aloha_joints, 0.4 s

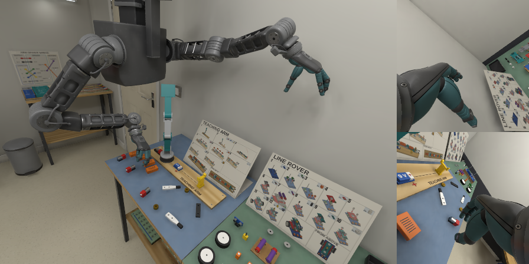R joints -24 42 -61 127 -50 -88 78, 180 -186 981, 6 -32 -95, 98 -14 11, 40, tips 15 19 124, 23 74 125, 6 74 125, -10 40 66. L joints 95 -7 -63 27 34 -73 27, 790 54 1452, 14 25 -96, -99 2 -14, 96, tips 15 12 123, 21 -106 124, 4 -106 125, -13 -107 122. Torso joints 623. Base. Camera 771 -719 1591, -40 78 -47, 86 50 10
[1.662, -0.125, -1.102, 0.475, 0.599, -1.282, 0.479, 1.00, 0.015, 0.012, 0.123, 0.021, -0.106, 0.124, 0.004, -0.106, 0.125, -0.013, -0.107, 0.122, -0.418, 0.726, -1.073, 2.208, -0.865, -1.543, 1.357, 0.42, 0.015, 0.019, 0.124, 0.023, 0.074, 0.125, 0.006, 0.074, 0.125, -0.010, 0.040, 0.066, 0.623, 0.000, 0.000, 0.000]

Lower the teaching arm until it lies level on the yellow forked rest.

[1.659, -0.123, -1.103, 0.479, 0.598, -1.282, 0.481, 1.00, 0.015, 0.012, 0.123, 0.021, -0.106, 0.124, 0.004, -0.106, 0.125, -0.013, -0.107, 0.122, -0.419, 0.689, -1.099, 2.156, -1.088, -1.559, 0.879, 0.42, 0.015, 0.019, 0.124, 0.023, 0.075, 0.125, 0.006, 0.074, 0.125, -0.010, 0.040, 0.065, 0.624, 0.000, 0.000, 0.000]
